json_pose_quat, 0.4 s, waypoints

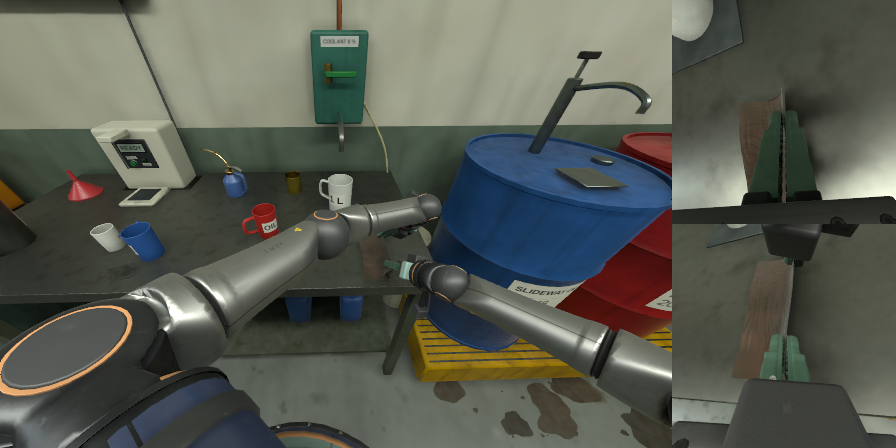R 546 168 895, 44 65 -62, 58 -73 -36, 3. L 651 244 891, 23 51 -83, 49 -80 -36, 3. Camera 110 49 1396, 63 45 -64, 58 -82 0
{"right": {"position": [0.546, 0.168, 0.895], "rotation": [0.289, -0.872, -0.224, -0.325], "gripper": 0.003}, "left": {"position": [0.651, 0.244, 0.891], "rotation": [0.233, -0.931, -0.216, -0.179], "gripper": 0.003}}

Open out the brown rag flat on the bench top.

{"right": {"position": [0.548, 0.165, 0.887], "rotation": [0.267, -0.875, -0.235, -0.330], "gripper": 0.004}, "left": {"position": [0.655, 0.239, 0.883], "rotation": [0.210, -0.933, -0.224, -0.189], "gripper": 0.004}}
